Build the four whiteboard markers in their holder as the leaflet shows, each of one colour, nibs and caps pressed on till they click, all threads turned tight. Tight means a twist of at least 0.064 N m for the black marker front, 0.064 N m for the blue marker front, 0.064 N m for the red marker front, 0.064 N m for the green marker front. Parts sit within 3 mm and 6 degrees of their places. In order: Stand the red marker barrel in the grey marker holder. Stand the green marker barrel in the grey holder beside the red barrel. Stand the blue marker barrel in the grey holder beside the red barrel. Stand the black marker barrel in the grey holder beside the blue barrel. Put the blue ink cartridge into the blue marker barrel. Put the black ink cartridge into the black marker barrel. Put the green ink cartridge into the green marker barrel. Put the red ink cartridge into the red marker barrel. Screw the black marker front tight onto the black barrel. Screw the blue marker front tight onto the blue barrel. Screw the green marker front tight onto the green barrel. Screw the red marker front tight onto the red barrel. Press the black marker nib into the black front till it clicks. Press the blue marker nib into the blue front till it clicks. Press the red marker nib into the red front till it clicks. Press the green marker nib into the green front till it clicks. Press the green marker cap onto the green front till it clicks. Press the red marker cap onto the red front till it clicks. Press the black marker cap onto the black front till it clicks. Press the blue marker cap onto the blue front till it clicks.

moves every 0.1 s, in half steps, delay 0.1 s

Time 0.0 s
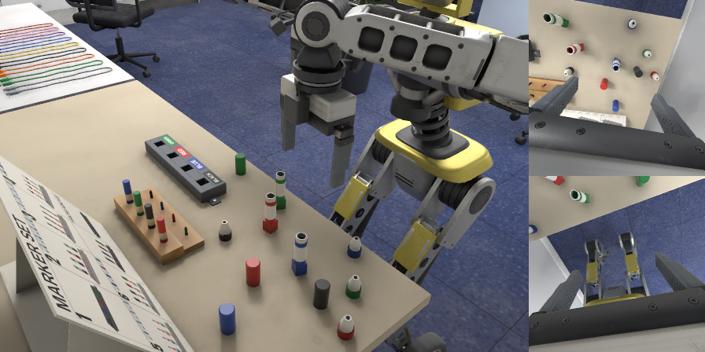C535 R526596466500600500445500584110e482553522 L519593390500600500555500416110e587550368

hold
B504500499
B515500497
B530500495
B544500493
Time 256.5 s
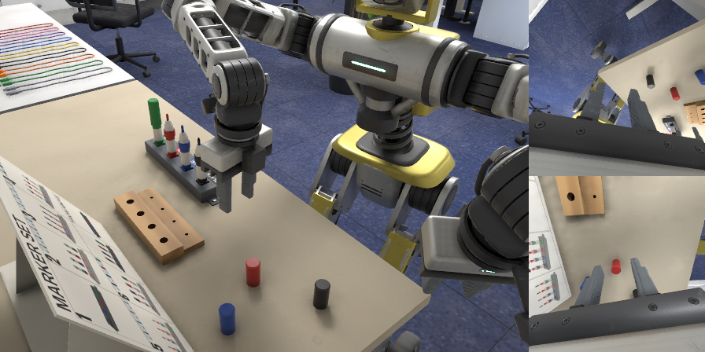C535 R491615392496600505567499575042e467548457 L555601337504593538401500511036e612559356

R523576454492500496500e519540462
R512572473495500497500
R503558488495500497500
R499532498
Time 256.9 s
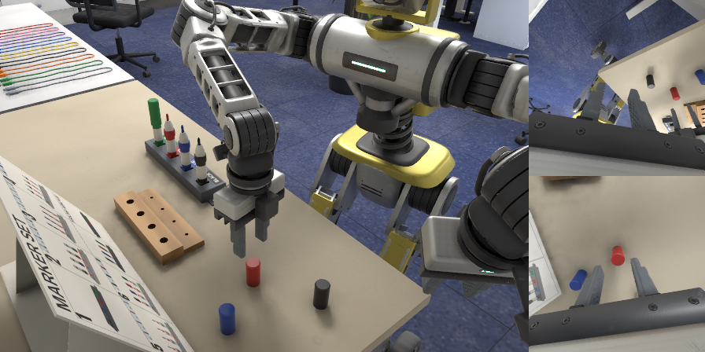C535 R495631383499600501567500574042e471557448 L555601337504592538401500511036e612559356

hold
hold
hold
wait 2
R503516498
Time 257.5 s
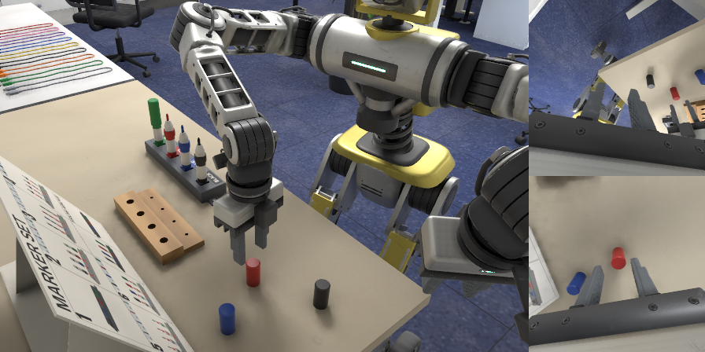C535 R495633383500600500567500574042e470559448 L555601337504592538401500511036e612559356

R506532498
R506542498
R502540499
R500536500
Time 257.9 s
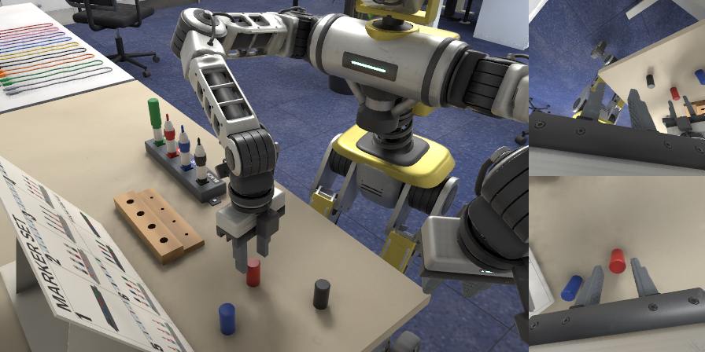C535 R496639382500600500567500574042e471563447 L555601337504592538401500511036e612559356

R500528500
R500516500
R500504500
hold
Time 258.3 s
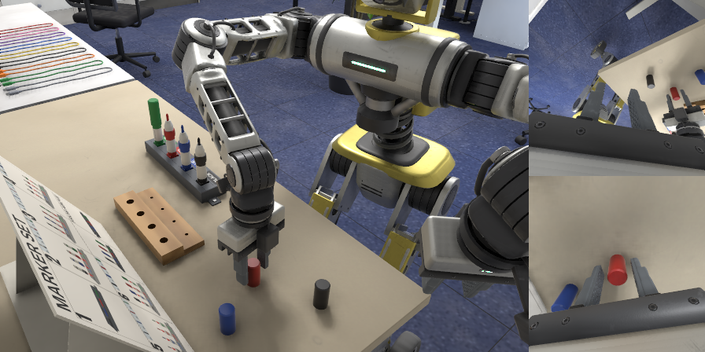C535 R496645382500600500567500574042e471566446 L555601337504592538401500511036e612559356

R500498500500500500475
hold
hold
hold
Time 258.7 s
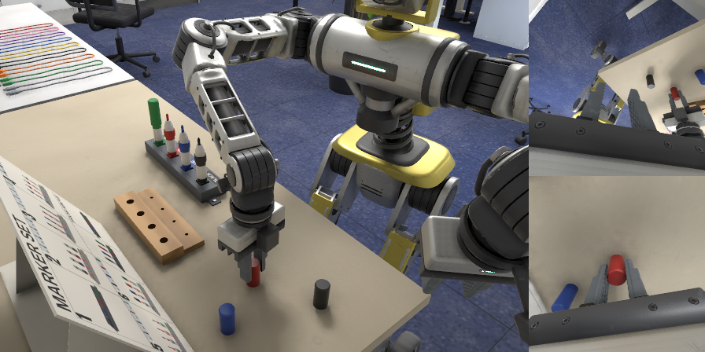C535 R496645382500600500567500574025e471566446 L555601337504592538401500511036e612559356

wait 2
R500476500
R498450501
R498424504
R496408511
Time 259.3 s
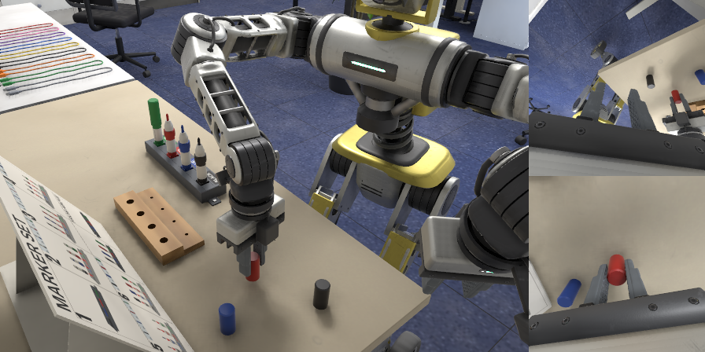C535 R496639382500600500567500574025e471563447 L555601337504592538401500511036e612559356

R489402519e491444530
R483406531e487444538
R475416545
R467428559
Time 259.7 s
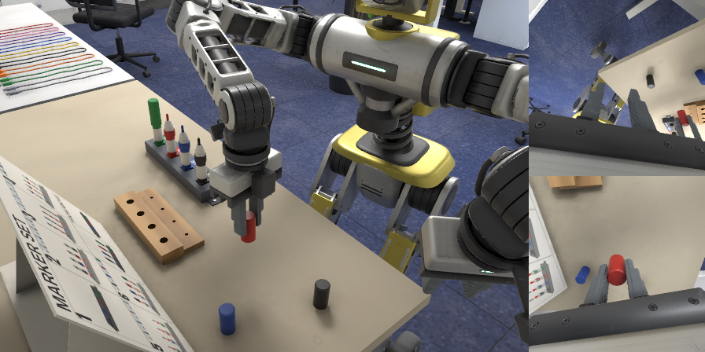C535 R494619387500600500567501574025e468551453 L555601337504592538401500511036e612559356

R462442571
R458454579
R453466583
R453474585
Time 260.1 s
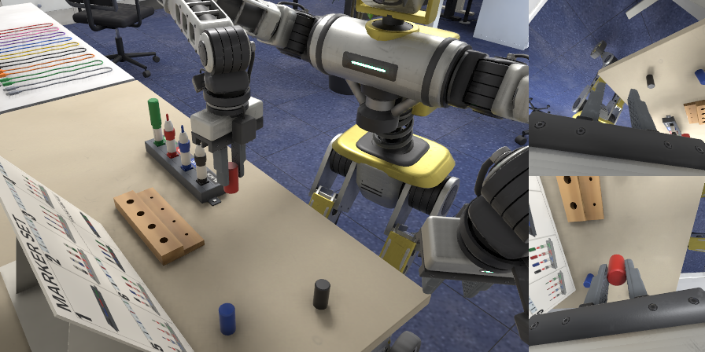C535 R486605402500600499567501574025e460544470 L555601337504592538401500511036e612559356

R452480588e472494593
R449486588e477500594
R449490588e479512593
R451492589e483520595
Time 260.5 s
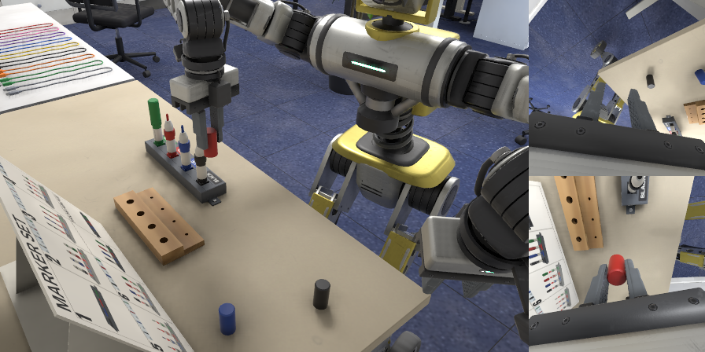C535 R475600421500600499567501574025e454543490 L555601337504592538401500511036e612559356

R451494589e488524595
R451498589e494530593
R449500588e500536591
R448502589e506542589
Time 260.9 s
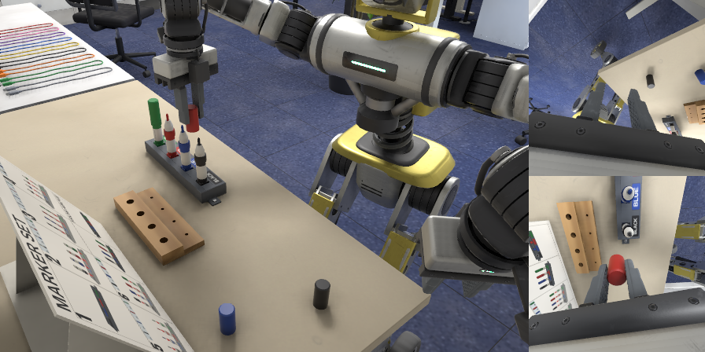C535 R464599441500600499567500574025e451549512 L555601337504592538401500511036e612559356

R449502591
R451504589
R449510588
R450514585
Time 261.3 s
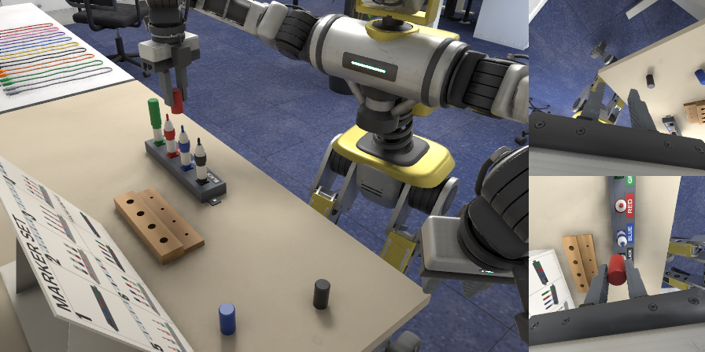C535 R454599461500600499567500574025e454560532 L555601337504592538401500511036e612559356

R462522568
R475526545
R486518521
R495506507
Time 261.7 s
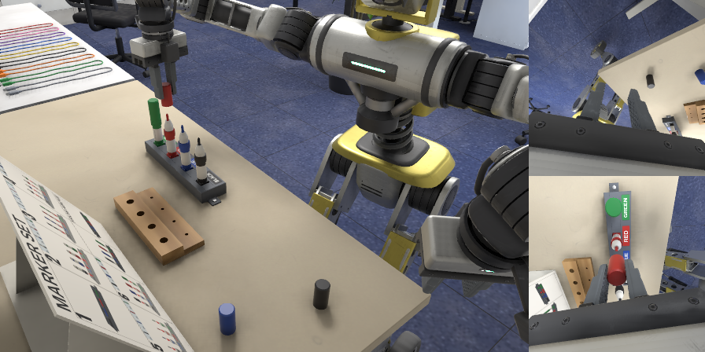C535 R446603475500600499567500574025e458571543 L555601337504592538401500511036e612559356

hold
hold
R499508498
R499516498
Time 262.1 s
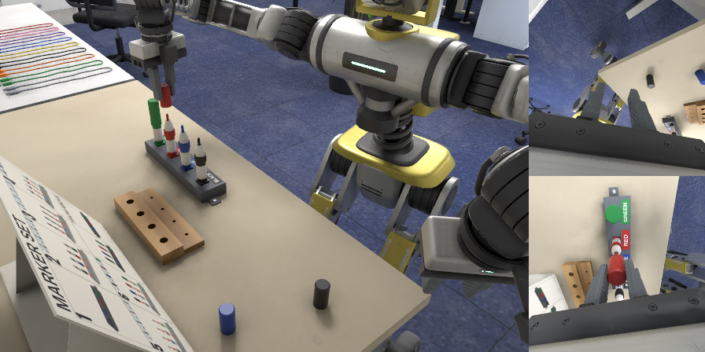C535 R445604476500600500567500574025e458571544 L555601337504592538401500511036e612559356

R500518500
R500518500
R500528500
R500536500
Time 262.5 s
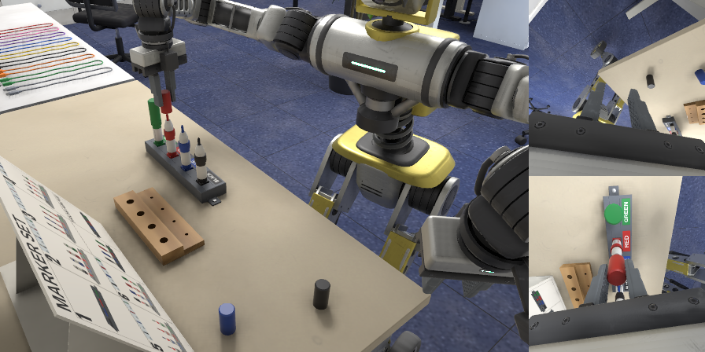C535 R445609476500600500567500574025e459572544 L555601337504592538401500511036e612559356

R500536500
R499532498
R500528500
R500522500
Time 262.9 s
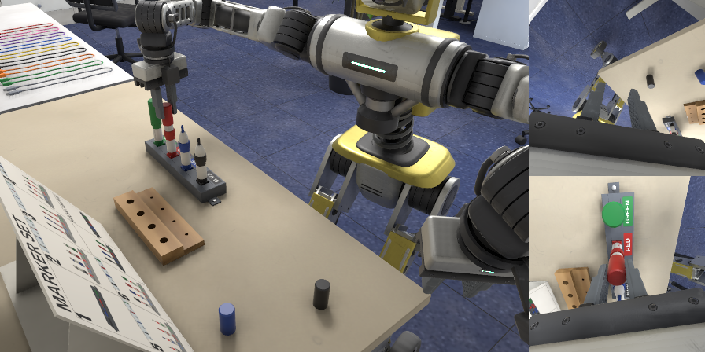C535 R444616476500600500567500574025e459574545 L555601337504592538401500511036e612559356

R500516500
R500514500
R500512500
R500512500
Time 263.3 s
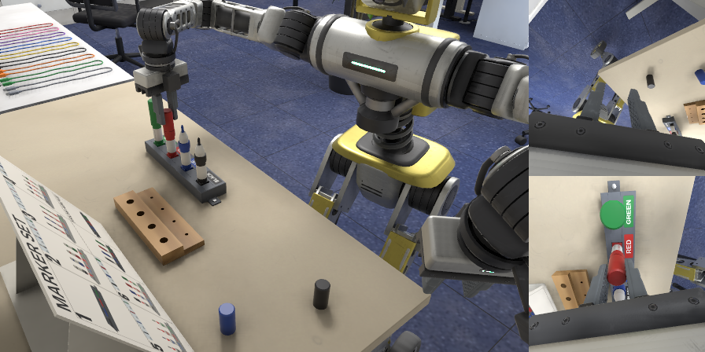C535 R445619476500600500567500574025e460575546 L555601337504592538401500511036e612559356

hold
hold
R498500501
R498492501
R500490500
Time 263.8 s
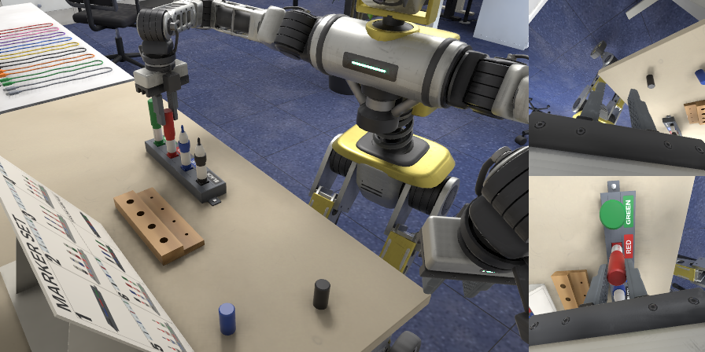C535 R445619476500600500567500574025e460575546 L555601337504592538401500511036e612560356

hold
hold
hold
R500504500
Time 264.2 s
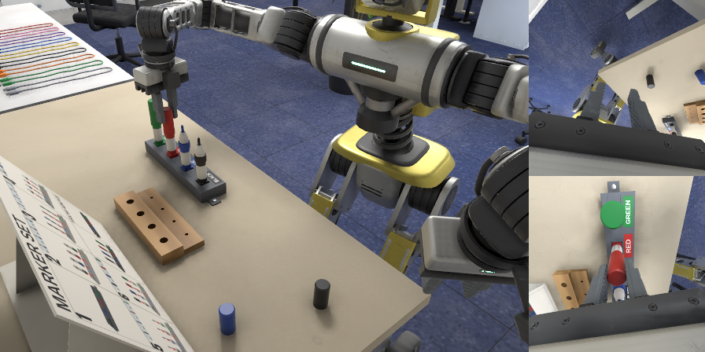C535 R445618476500600500567500574025e460575546 L555601337504592538401500511036e612559356

R500508500500500500513
hold
hold
hold
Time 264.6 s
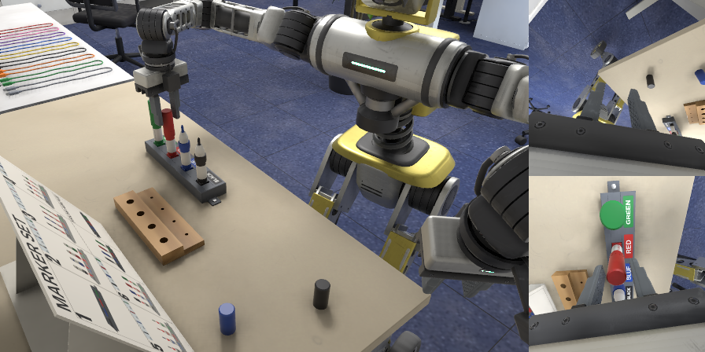C535 R445619476500600500567500574038e460575546 L555601337504592538401500511036e612559356

hold
hold
R500476500
R502450496
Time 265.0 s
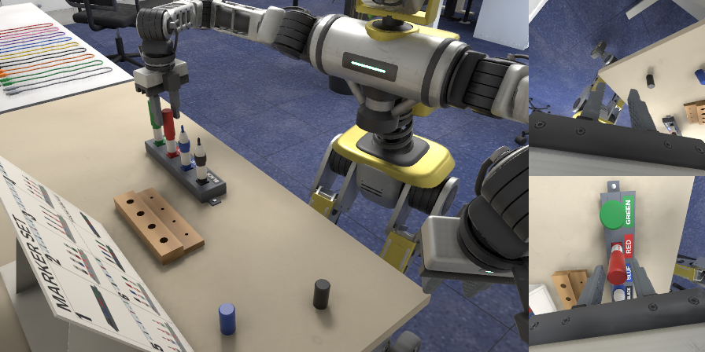C535 R445619476500600500567500574038e460575546 L555601337504592538401500511036e612559356

R520444474
R539450449500500500504e478450459
R553466431
R561482419
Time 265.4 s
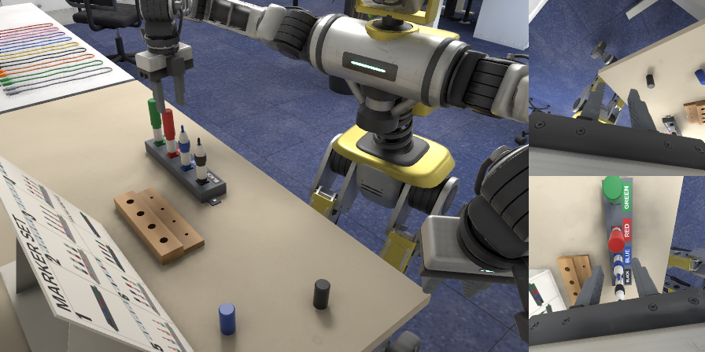C535 R450607468500600500567500574042e457569541 L555601337504592538401500511036e612559356

R563494415
R565496414
R566498415e490444409
R565498414
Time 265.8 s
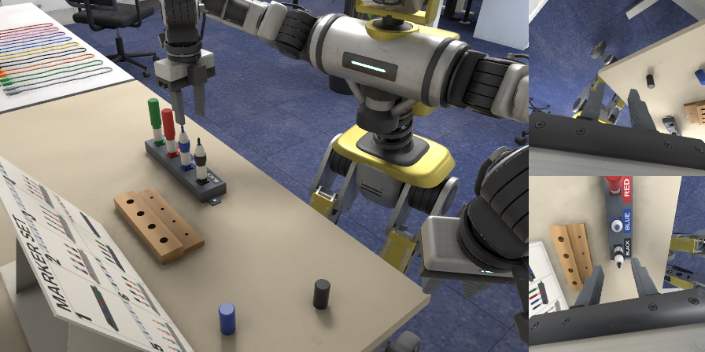C535 R464605450500600501567500574042e451556523 L555601337504592538401500511036e612559356

R565500414
R565502414
R565502414e517470395
R565504414e525474396
